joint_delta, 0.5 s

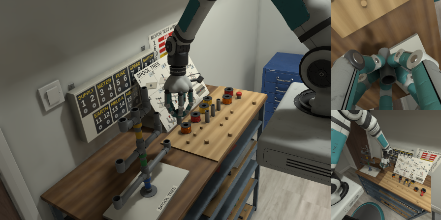R joints 11 33 110 16 42 -122, 541 -49 191, -3 20 -98, -13 97 20, 14, tips 0 -15 146, 16 -5 146, 10 13 146, -8 11 147, -13 -5 146. Torso joints 861. Base. Camera 12 757 767, 51 -70 -50, -84 -54 -10

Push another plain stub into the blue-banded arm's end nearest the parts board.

R397468534520470623486t500507496i489503494m493492495r507493494l509504494 B500500500
